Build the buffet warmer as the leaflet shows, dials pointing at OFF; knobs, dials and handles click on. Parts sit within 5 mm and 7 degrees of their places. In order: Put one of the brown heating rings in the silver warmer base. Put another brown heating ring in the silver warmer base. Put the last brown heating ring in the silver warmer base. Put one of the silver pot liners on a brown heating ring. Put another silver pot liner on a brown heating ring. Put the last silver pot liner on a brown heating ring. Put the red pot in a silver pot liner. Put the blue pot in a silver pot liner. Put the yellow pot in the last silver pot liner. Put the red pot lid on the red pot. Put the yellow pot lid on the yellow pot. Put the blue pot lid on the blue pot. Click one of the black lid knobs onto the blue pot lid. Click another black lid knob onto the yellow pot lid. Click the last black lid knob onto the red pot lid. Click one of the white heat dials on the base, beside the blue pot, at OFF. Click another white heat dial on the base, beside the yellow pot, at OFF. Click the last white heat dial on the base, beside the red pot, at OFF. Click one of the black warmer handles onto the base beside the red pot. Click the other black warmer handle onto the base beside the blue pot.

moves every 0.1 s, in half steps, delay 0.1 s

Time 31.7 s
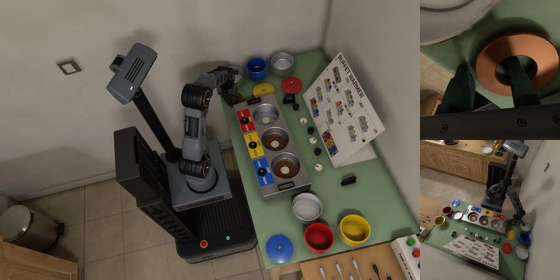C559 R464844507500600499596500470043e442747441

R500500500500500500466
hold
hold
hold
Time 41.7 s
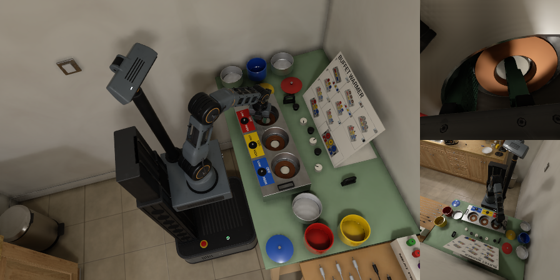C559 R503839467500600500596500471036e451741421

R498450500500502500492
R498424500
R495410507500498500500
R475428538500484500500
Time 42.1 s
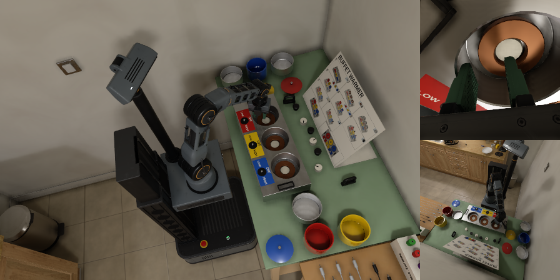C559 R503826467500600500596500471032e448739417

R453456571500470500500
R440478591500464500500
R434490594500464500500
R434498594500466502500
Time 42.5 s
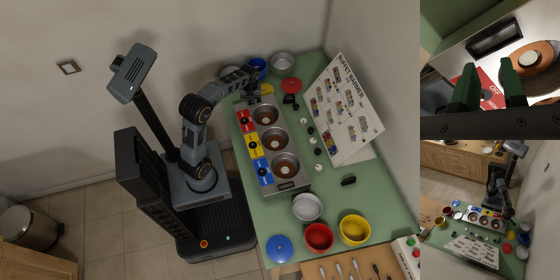C559 R492817482501600500600499492028e443738419

R434502596500464502500
R434508596502464500500
R432514596502464500500
R434520596502464502500
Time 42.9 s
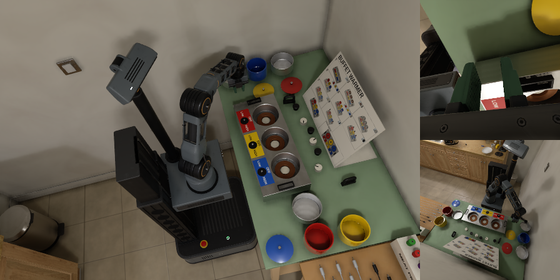C559 R478818503501600500598499518028e443741429

R436526594500464502500
R438534589500464500500
R443536585502468500500
R455530567502474502500
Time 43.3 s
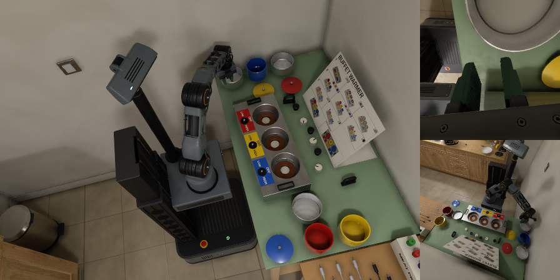C559 R464824523501600499590500544028e441749443

R468522547502482502500
R485512524502490500500
hold
hold
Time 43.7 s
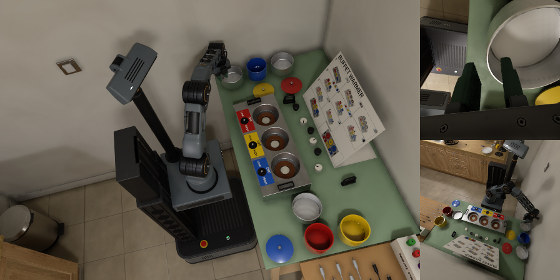C559 R458827532500600500584500554028e439755452

hold
R500500500
hold
R500506498
R499518496498500500500
R499528496498498500488
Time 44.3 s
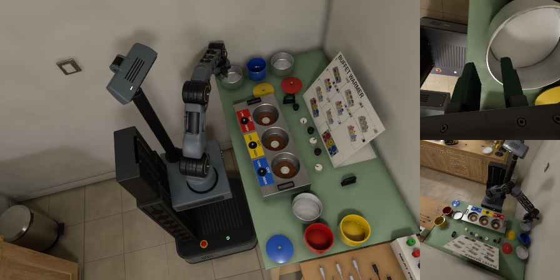C559 R458828531500600501584499554028e439755452

R500530498
R500520500
R500508500
hold
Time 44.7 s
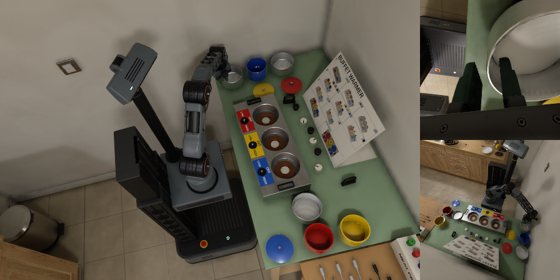C559 R458833531500600500584500555021e440757453

hold
R502500500500500500484
hold
hold
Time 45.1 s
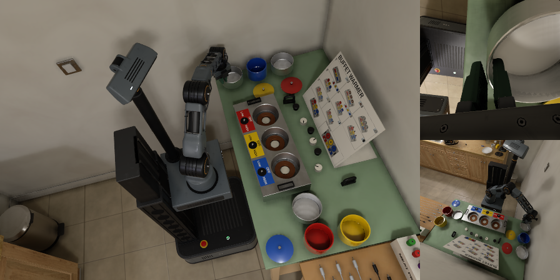C559 R458834531500600500584500555007e440757453

hold
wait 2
R501474496
R506448487
R524432456
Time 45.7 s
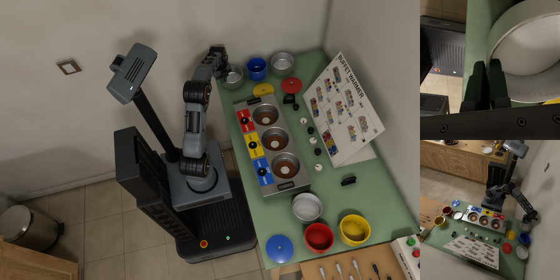C559 R458832531500600499584500555006e440756452

R542432424
R552432406
R551434402
R553442400500500500500
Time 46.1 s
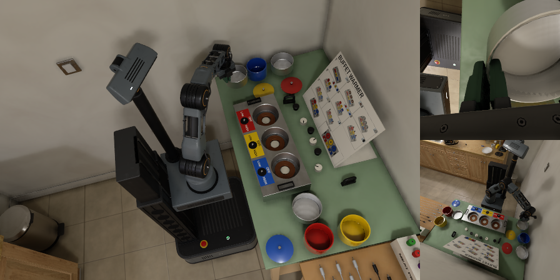C559 R466817517500600500584500555006e440746439

R556450393
R559466389
R561480389
R561490387
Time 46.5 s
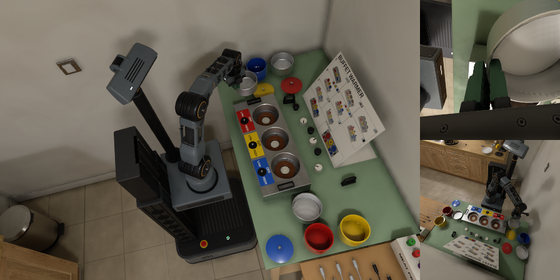C559 R478807494500600500584500555005e439738421

R561496387
R559506389
R557516397
R544526421
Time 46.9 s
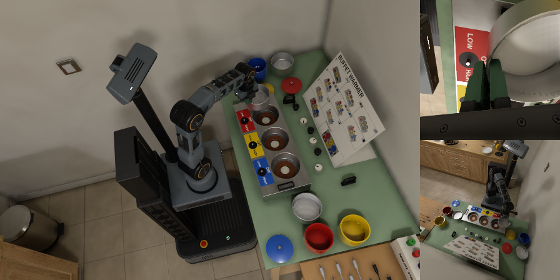C559 R491806470500600500584500555005e436735409

R527530448
R513522474500500500500
R505508491
hold
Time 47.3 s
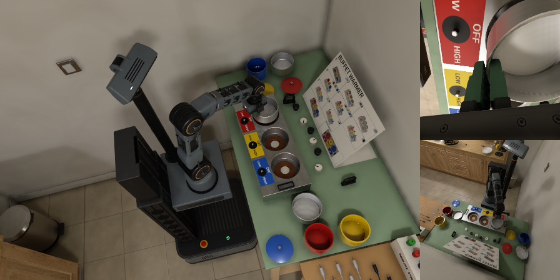C559 R498812457499600500584500555005e436735406

hold
R500502500
R500514500
R500528502
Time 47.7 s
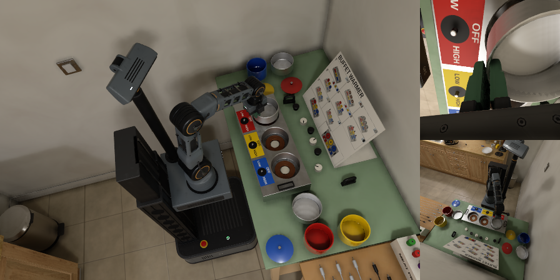C559 R498812457500600500584500555005e436735407

R500538500
R500540500
R500536500
R500532500
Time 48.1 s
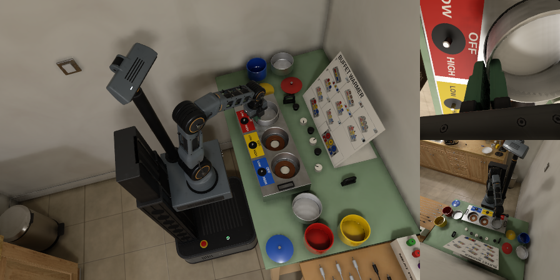C559 R498821457499600500584501555005e439735408

R500524500
R500516500
R500508500
hold
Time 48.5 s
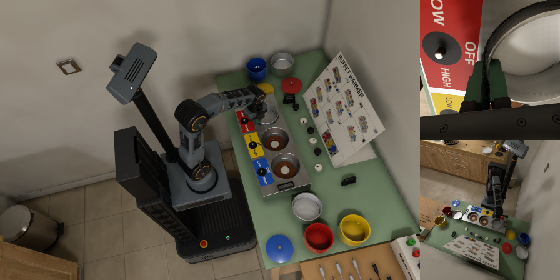C559 R498826457500600500584500555005e441736410

hold
R500502498500502500510
hold
hold
R500500500
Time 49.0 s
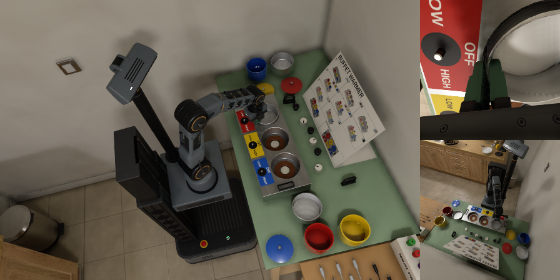C559 R498826457500600500584500554006e440736410

hold
hold
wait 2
R500482500500500500512
R505466505498496500500
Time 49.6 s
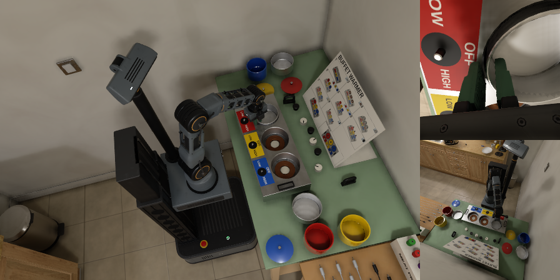C559 R498826457500600500584500554015e440736410

R520466532491482493500
R539476563484468488500
R552486588480460485500
R558492597481456480500
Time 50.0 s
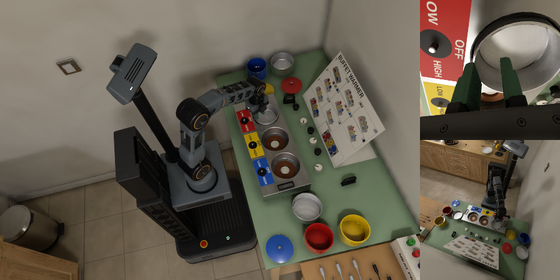C559 R502819464505600494577500564027e443737414

R561494603483456478500
R561494603485456476500
R563496604486454474500
R563498604488454473500
